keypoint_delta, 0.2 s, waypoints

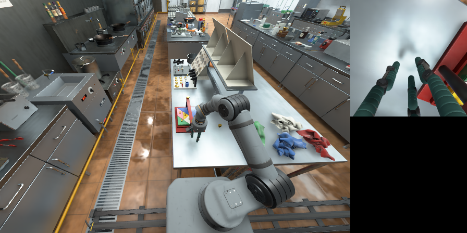R 160 774 475, 1 100 0, -94 1 33, 44. Base. Camera 1634, 0 75 66, 100 0 0

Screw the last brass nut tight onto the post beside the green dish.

R561492509505499526499501474 B500500500
